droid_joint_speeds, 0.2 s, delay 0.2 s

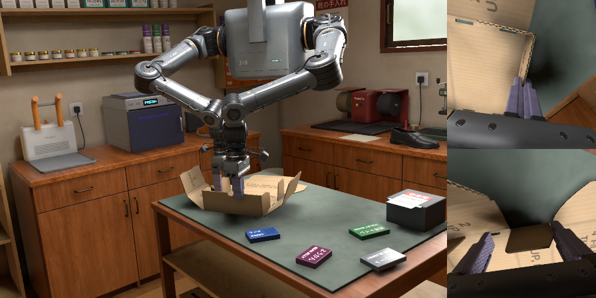R joints 72 21 -119 111 -62 -28 87, 287 -87 875, 0 0 -100, -100 -1 0, 94. L joints 70 15 -99 80 -73 -16 65, 454 50 907, -1 -1 -100, 100 2 -1, 3. Torso joints 717. Base. Camera 1622 619 1359, -86 -45 -22, -45 89 -7

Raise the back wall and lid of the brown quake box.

[0.11, 0.04, 0.09, 0.07, -0.11, 0.11, 0.05, 0.01, 0.00, 0.00, 0.00, 0.00, 0.00, 0.00, 0.00, 1.00, 0.000, 0.000, 0.000, 0.00]
